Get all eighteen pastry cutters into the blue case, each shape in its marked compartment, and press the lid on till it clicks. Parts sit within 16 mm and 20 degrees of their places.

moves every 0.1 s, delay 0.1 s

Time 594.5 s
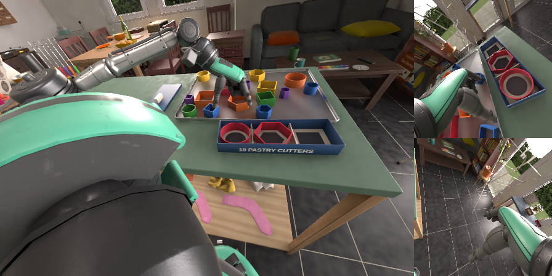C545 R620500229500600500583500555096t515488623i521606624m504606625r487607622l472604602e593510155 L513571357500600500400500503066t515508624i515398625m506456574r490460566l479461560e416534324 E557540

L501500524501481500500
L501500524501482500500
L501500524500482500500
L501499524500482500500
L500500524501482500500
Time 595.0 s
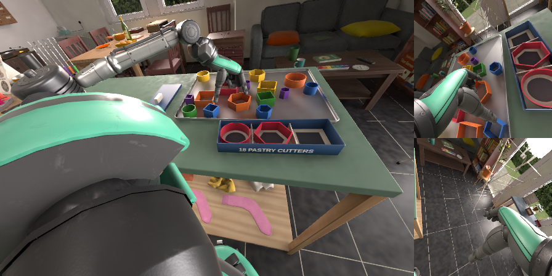C545 R620500229500600500583500555096t515488623i521606624m504606625r487607622l472604602e593510155 L513571370500600499405500469066t515508624i515398625m506456574r490460566l479461560e418533325 E557540

L501500524501482501500
L501499524500482500500
L501500524500482500500
L500500524501482500500
L501500524501482501500
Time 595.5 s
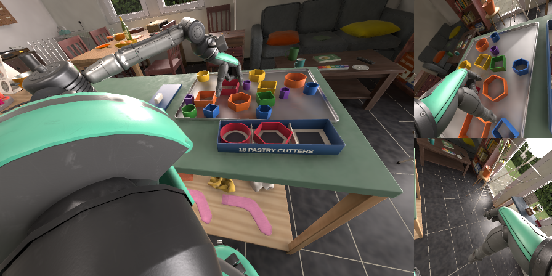C545 R620500229500600500583500555096t515488623i521606624m504606625r487607622l472604602e593510155 L513571383500600499420500440066t515508624i515398625m506456574r490460566l479461560e421533329 E557540

L501500524500481501500
L501500524500481500500
L501500524501482500500
L500501524501482501500
L501501524501482500500
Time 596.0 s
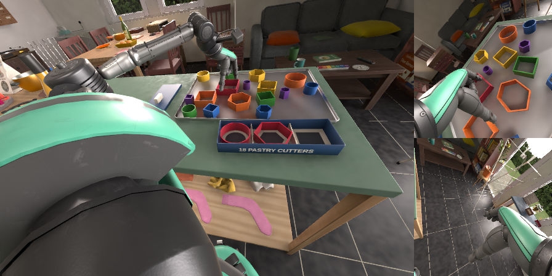C545 R620500229500600500583500555096t515488623i521606624m504606625r487607622l472604602e593510155 L514571396500600500445500417066t515508624i515398625m506456574r490460566l479461560e429534335 E557540

L501502525501482500500
L501505527500484500500
L501509530500488501500
L501512525501492501500
L501511515
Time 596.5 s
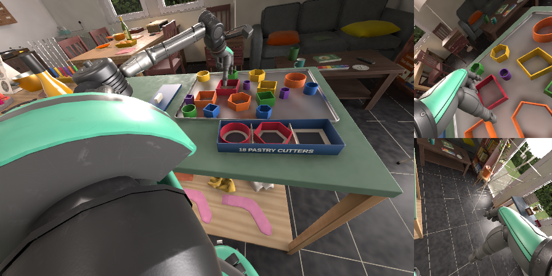C545 R620500229500600500583500555096t515488623i521606624m504606625r487607622l472604602e593510155 L514574411500600499470499405066t515508624i515398625m506456574r490460566l479461560e438538340 E557540

L500507506
L499503501
hold
L500501500
hold
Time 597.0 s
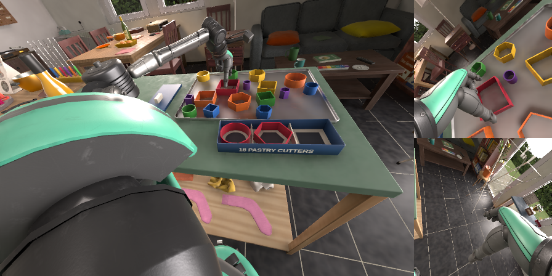C545 R620500229500600500583500555096t515488623i521606624m504606625r487607622l472604602e593510155 L514576413500600500472500404066t515508624i515398625m506456574r490460566l479461560e439538341 E557540

hold
hold
hold
L500505500
L499511500t500497500i500502500
L499513500t500495500i500504500
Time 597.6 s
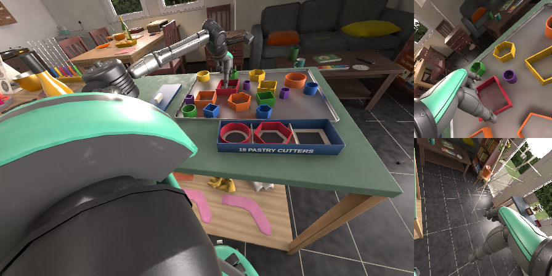C545 R620500229500600500583500555096t515488623i521606624m504606625r487607622l472604602e593510155 L514579414499600500472500404065t515508624i515399625m506456574r490460566l479461560e439538341 E557540

L500510500t500495500i500505500
L500505500t500499500i500502500
Lt500495502i500506502m500500499r500500499l500500499
Lt500491502i500509502m500500497r500500497l500500497
hold
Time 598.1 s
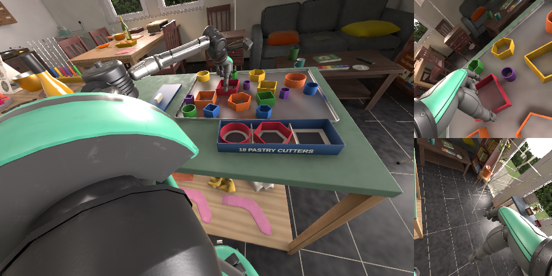C545 R620500229500600500583500555096t515488623i521606624m504606625r487607622l472604602e593510155 L514581414500600501472500404060t515505625i515403626m506456573r490460565l479461559e438538341 E557540

L500500500499501500500t500491501m500500497r500500497
L500496500m500500497r500500497l501500498
L500488500m500500497l501499498
L502476497m500500497r500500497l501499498
L505467491m500500497r500500497l500500498
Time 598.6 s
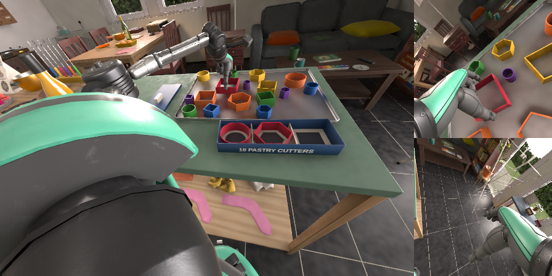C545 R620500229500600500583500555096t515488623i521606624m504606625r487607622l472604602e593510155 L514577413500600500471500404059t515504625i515403626m506456568r490460561l479460555e439538341 E557540

L513472476500505500500
L521482463500511500500m500500497r500499497l500500498
L523491460500515500500
L520497463500517500500
L519500465500519500500m500499498r499499499l500499499
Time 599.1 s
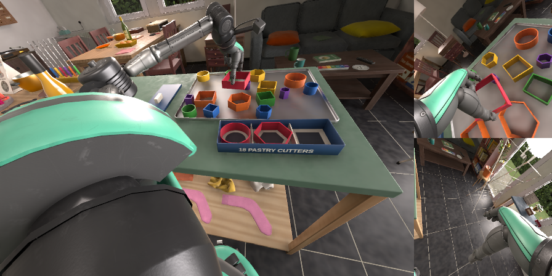C545 R620500229500600500583500555096t515488623i521606624m504606625r487607622l472604602e593510155 L524568396499600501452500412059t515504625i515403626m506456564r490459557l479460552e437537340 E557540

L519500466499520499500
L519499466499519499500
L519499466499519500500r500499499l500499499
L520499465500519500500
L520500465500519500500
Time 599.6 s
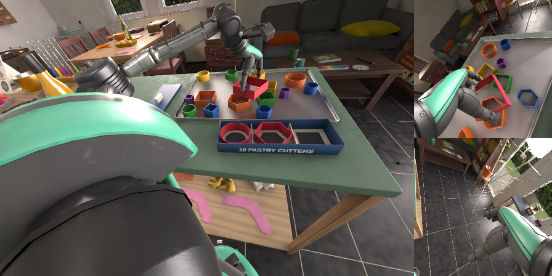C545 R620500229500600500583500555096t515488623i521606624m504606625r487607622l472604602e593510155 L535568378500600501425500434060t515504625i515403626m506455563r490458556l478458551e437537340 E557540

L519500466499519500500
L519499466499519499500
L519499466500519499500
L519499466500519500500e510501505
L519500465499519500500e513501506
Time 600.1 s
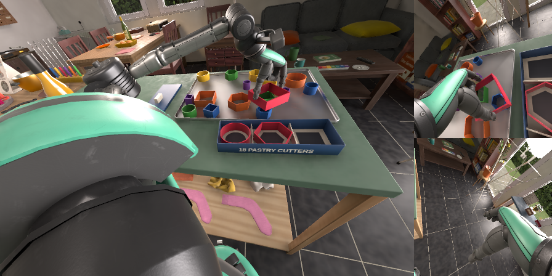C545 R620500229500600500583500555096t515488623i521606624m504606625r487607622l472604602e593510155 L545569360500600501407500464060t515504625i515403626m506455563r490458556l478458551e441538342 E557540

L519499466499518500500e514500506
L519500466500519500500
L520499466500519499500
L520500465499519499500
L520500464499518500500
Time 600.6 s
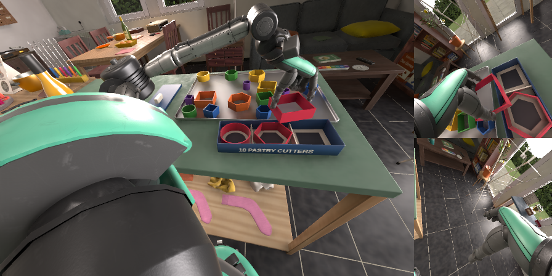C545 R620500229500600500583500555096t515488623i521606624m504606625r487607622l472604602e593510155 L556569341500600500400500499060t515504625i515403626m506455563r490458556l478458551e450539345 E557540

L520502464500514500500
L518503466500510500500
L513504476
L507504486500502500500
L503503494
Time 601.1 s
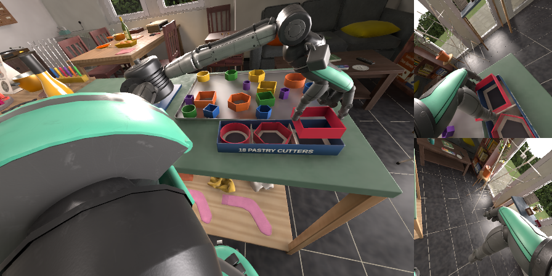C545 R620500229500600500583500555096t515488623i521606624m504606625r487607622l472604602e593510155 L564570327499600500401499515060t515504625i515403626m506455563r490458556l478458551e461542347 E557540

hold
hold
hold
L500500499
hold
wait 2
